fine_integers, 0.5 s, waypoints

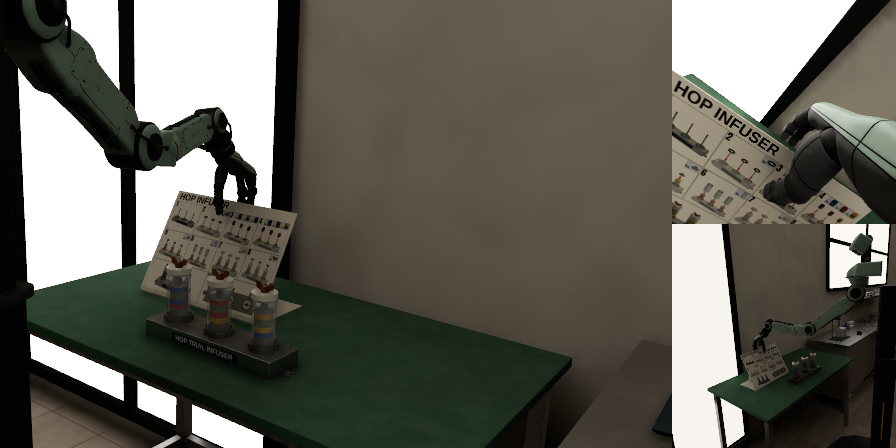R 854 -17 252, -4 2 -100, 95 -29 -5, 76, tips 19 9 149, 31 104 150, 8 104 150, -14 48 80. Base. Camera -897 -817 660, 94 27 -23, 29 -96 5
85423,-1731,25151,-24958,-18425,416,7597,1934,859,14859,3066,10354,15031,787,10378,15027,-1351,4829,7961,0,0,0

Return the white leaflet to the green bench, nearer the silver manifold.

85728,-1852,25676,-24958,-18426,417,7963,1957,630,14854,3066,10523,15026,783,10567,15025,-1352,4839,7894,-3,0,2
